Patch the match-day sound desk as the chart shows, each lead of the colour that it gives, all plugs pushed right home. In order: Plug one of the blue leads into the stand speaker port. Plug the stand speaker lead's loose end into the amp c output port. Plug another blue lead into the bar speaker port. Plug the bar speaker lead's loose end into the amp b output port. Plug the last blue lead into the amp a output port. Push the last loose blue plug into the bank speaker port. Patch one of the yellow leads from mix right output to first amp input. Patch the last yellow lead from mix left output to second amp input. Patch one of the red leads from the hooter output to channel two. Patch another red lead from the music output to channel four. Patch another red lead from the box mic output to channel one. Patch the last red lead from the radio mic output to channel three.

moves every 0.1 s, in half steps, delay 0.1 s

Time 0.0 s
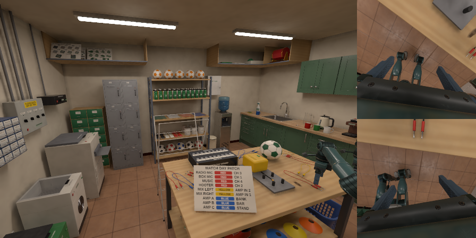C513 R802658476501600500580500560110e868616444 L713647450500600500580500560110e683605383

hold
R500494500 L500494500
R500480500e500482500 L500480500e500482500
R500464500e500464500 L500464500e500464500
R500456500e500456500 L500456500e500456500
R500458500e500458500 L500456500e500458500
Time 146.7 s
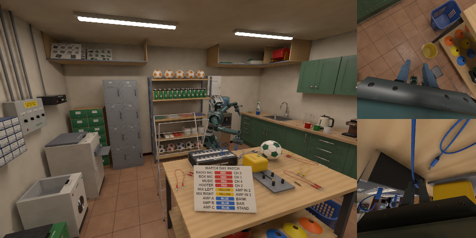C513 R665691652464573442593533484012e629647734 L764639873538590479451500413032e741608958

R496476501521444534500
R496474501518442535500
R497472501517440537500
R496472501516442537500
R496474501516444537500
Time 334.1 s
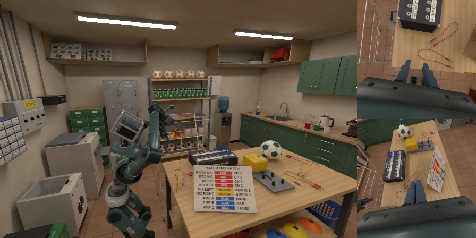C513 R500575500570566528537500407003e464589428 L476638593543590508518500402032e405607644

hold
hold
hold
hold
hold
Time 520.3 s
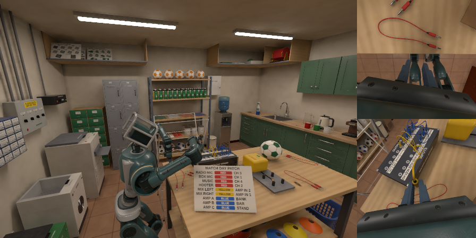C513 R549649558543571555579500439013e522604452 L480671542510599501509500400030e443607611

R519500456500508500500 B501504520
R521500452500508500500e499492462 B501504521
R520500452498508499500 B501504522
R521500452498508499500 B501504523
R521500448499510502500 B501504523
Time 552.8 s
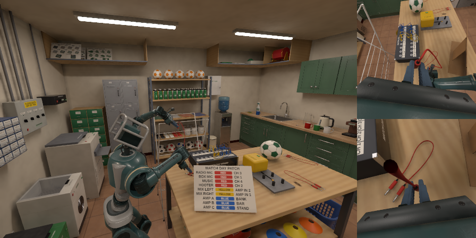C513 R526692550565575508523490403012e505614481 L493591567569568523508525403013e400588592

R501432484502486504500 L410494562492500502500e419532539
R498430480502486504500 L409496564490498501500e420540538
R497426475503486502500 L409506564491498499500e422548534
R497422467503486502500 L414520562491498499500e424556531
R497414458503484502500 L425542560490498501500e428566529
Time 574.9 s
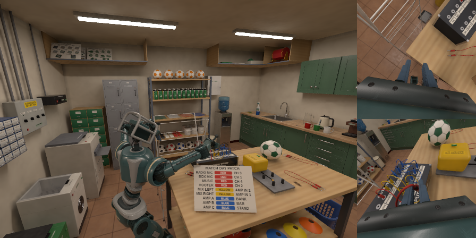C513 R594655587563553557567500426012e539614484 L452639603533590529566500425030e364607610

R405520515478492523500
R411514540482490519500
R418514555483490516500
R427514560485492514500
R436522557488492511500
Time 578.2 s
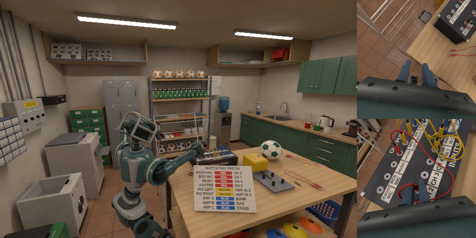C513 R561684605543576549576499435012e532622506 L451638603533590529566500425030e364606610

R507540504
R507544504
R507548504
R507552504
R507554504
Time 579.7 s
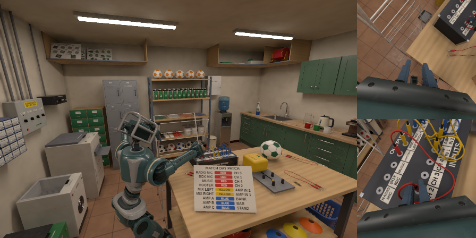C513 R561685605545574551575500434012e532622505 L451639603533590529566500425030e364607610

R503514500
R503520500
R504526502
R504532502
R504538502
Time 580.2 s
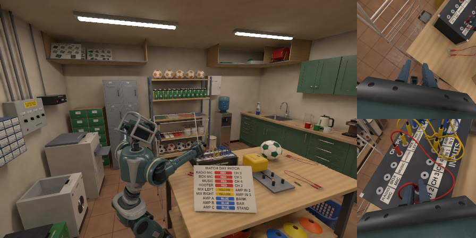C513 R561685605545573551575500434012e532622505 L451638602533590529566500425030e364606610

R506544503
R506544503
R507540502
hold
hold
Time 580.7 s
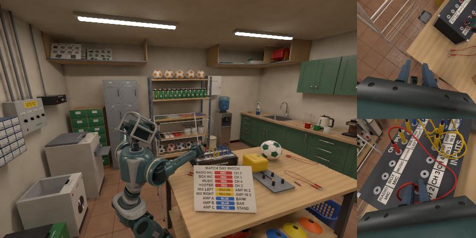C513 R561687605545573551575500434013e532624506 L451638602533590529566500425030e364607610

hold
R503516500
R501504499496500501514
R501502499
hold
hold
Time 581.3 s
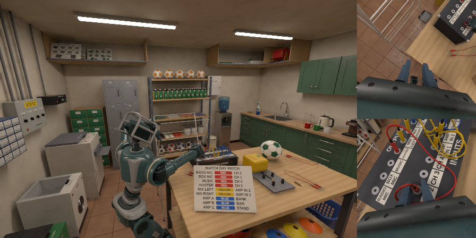C513 R562688605545574550575499434027e532623506 L452639603533590529566500425030e364607610

R497498500
R495492494
R488480487
R480464475
R471452467501500501504
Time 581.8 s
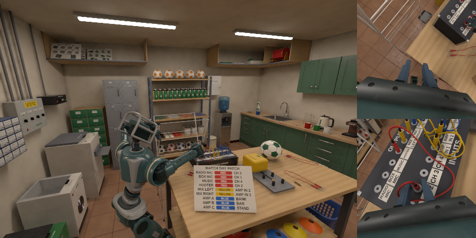C513 R559684603545574550575499434027e533619502 L452638603533590529566500425030e364606610

R466440458500500503500e506446456
R462432451497498503500
R464428444494498503500
R467428438491498505500
R468428434491498508500
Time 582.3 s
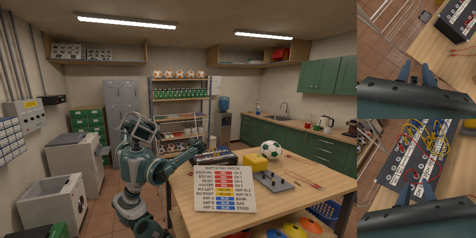C513 R550666590543576549576499435031e535605488 L451638603533590529566500425030e364606610

R465428431491498508500
R464440427491498508500
R463450420491498508500e496474432
R459462412490496507500e495478428
R456468407488496508500e498488425
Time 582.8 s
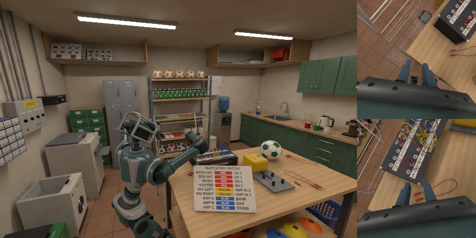C513 R541649569537582544577499436031e534598469 L452639603533590529566500425030e364607610

R454468401490498510500e497494421
R454470398490498510500e494500418
R455472402490496510500e492506425
R460474414491498508500e492508436
R471480437491498505500
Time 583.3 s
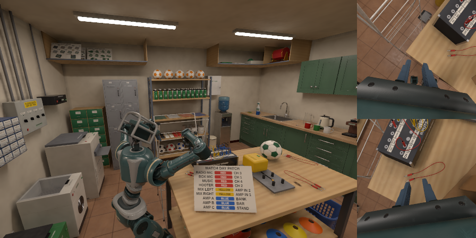C513 R528641542529588537579500438031e533598448 L451639603533590529566500425030e364607610

R481488460
R491496481497500503500
R497498494
hold
hold
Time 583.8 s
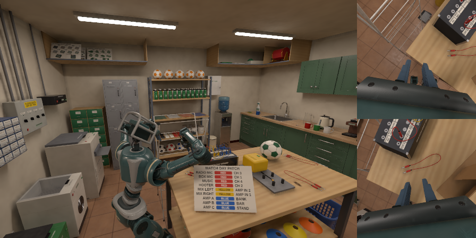C513 R525638535527590535579500439031e532599444 L452639603533590529566500425030e364607610

B500500499
B499499495
B497499486
B494498476
B491497467
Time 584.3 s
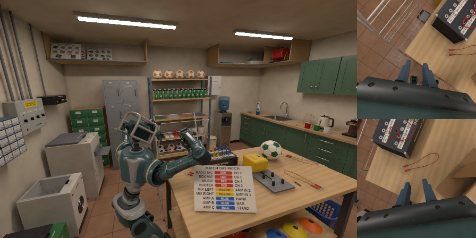C513 R526638529528590533576500436031e530599438 L455639600534590527563500422030e368607611

B489496458
B488495449
B486495442
B484495436
B483494431
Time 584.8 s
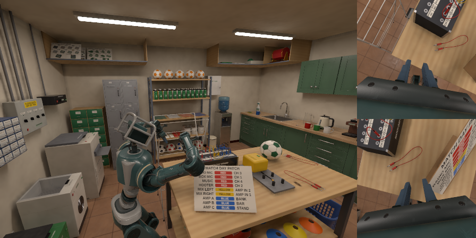C513 R528639500534590527562500421031e513599410 L473639584539590520546500411030e389607612

B482494426
B481494423
R500500500 B481494421
B481493421
B481493422
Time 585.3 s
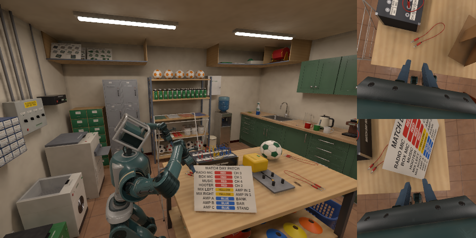C513 R519638458541590516536500407031e478599376 L491639554543590508518500402030e420607605

B481494424
B482494427
B483494432
B485495438
B487496444
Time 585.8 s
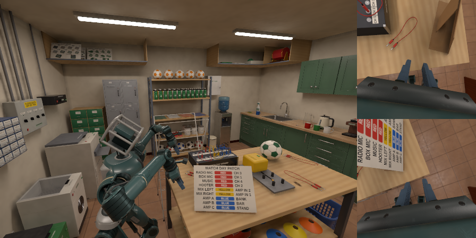C513 R501638423544590505510500400031e439599356 L500638523544590496490500400030e445607592

B488496451
B490496460
B493497469
B495498479
B497499488
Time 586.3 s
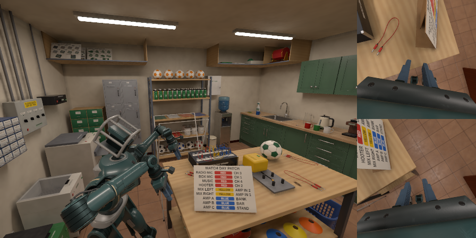C513 R488638407544590498495500400031e417599349 L501638507543590490476500403030e456607583

hold
B500504497
B499509494
B499513490
B499517486
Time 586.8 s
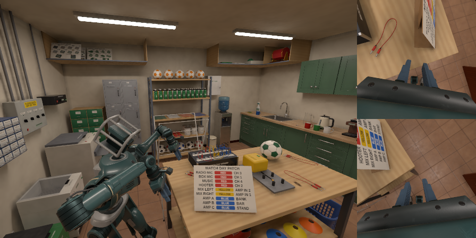C513 R486638409544590497493500400031e414599352 L502639507542590489474500403030e459607584

B498522482
B498525480
B498528478
B497531475
B497533473
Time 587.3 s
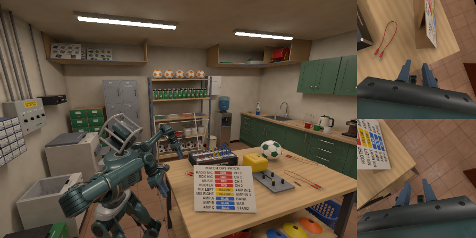C513 R482639415543590494485500401031e406599365 L506639513541590485466500406030e469607593

B498535472
B498537471
B497537471
B497536471
B498536471
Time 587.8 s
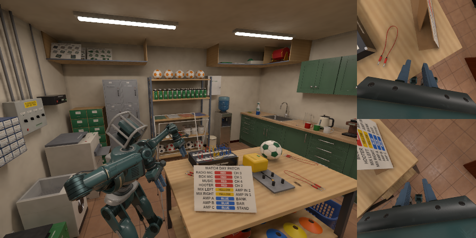C513 R477638426542590489474500403031e396599384 L512639520539590481456500410030e484607604

B498535472
B497533474
B497530476
B498528478
B499525480
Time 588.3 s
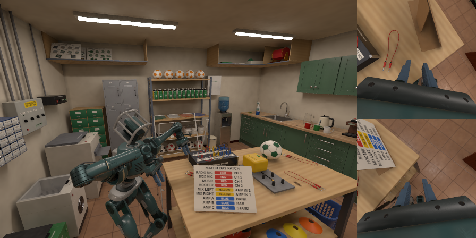C513 R474638436541590485464500407031e390599402 L518638526537590477447500415030e499607612

B499521483
B498516487
B498512490
B499508494
hold
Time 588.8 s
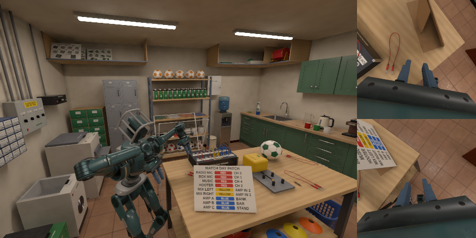C513 R473638440540590483460500408031e387599411 L521638528536590475443500418030e506607615

hold
hold
hold
hold
L504518511506500511503
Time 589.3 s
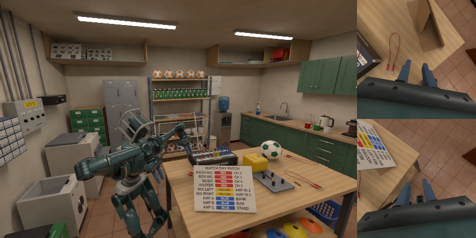C513 R473638440540590483460500408031e387599411 L521639528536590475443500418030e506607615

L508538523514500522500
L513562536522498536500
L516580550529498548500
L519592560534498554500
L520596562539498558500e524528478
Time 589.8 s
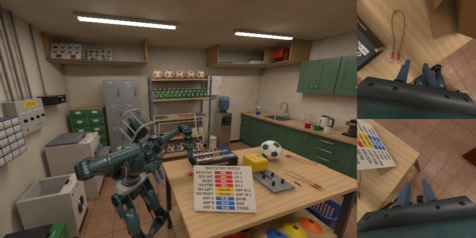C513 R473638440540590483460500408031e387599411 L525657540501600498445498417033e510614614

L519592560539498558500e527526467
L521586559537498555500e529532461
L522586556536498553500e532540450
L524586551535498551500e534546438
L527582533527500540500e530548435
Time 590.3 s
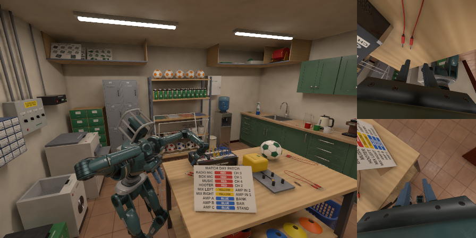C513 R473638440540590483460500408031e387599411 L531681556450581530447499415033e519624601

L530576518519500526500e526548435
L528562505511500512500
L521544500
L511522499
L504506498
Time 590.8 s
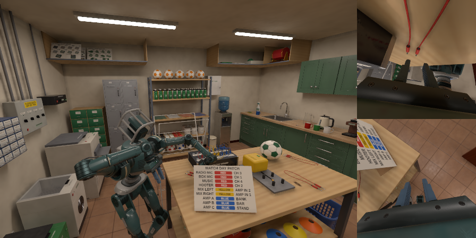C513 R473638440540590483460500408031e387599411 L537696558440570537448500415033e523633590

hold
hold
hold
hold
L491508505
L479518512
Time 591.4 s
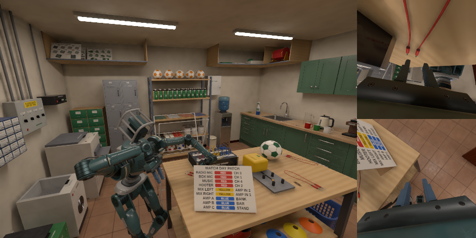C513 R473638440540590483460500408031e387599411 L536696558440571537447500415033e522633591

L468530517500498500500
L461536521
L458538523
L460538522499498503500
L470536516
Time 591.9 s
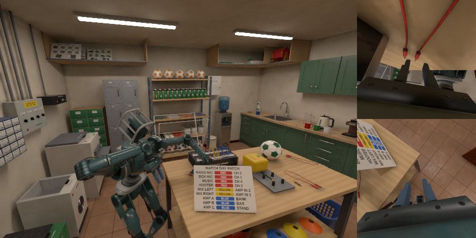C513 R473638440540590483460500408031e387599411 L526706563439571536448500414033e520637600

L482530510500498500500e496502509
L491524505
L496520502
L498516501
L500512500
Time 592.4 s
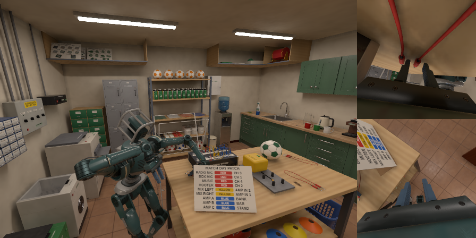C513 R473638440540590483460500408031e387599411 L523713565439570536449500414033e520638601

hold
hold
L500506500500500500467
hold
hold
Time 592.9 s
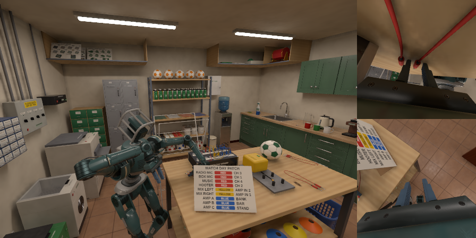C513 R473638440540590483460500408031e387599411 L524713565439570536449500414020e520639600

hold
hold
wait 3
L499498503
L496490502
L494474501
